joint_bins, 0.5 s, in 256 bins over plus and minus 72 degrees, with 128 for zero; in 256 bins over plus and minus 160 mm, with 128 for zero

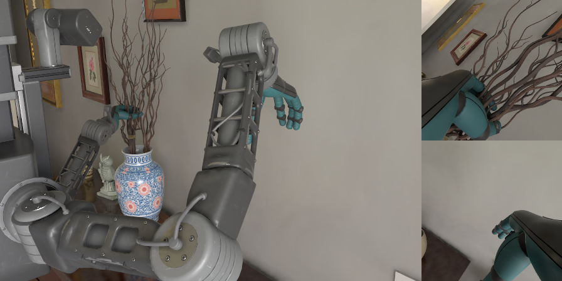R joints 104 74 -56 105 97 -93 30, 460 -351 1502, 6 19 -98, 99 14 9, 96, tips 15 -12 123, 21 106 124, 4 106 125, -13 107 122. L joints 19 16 21 112 -11 -45 93, 626 518 1350, 99 -7 -8, -8 -98 -19, 14, tips 15 -31 123, 20 -63 123, 4 -56 125, -12 -62 121. Torso joints 590. Base. Camera -188 -1050 1775, 56 77 -30, 80 -59 -3

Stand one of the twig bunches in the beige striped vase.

128 128 128 128 128 128 128 255 128 128 128 128 128 128 128 128 128 128 128 128 154 140 120 125 134 104 122 0 128 124 125 128 131 127 128 130 127 128 130 127 128 128 128 128
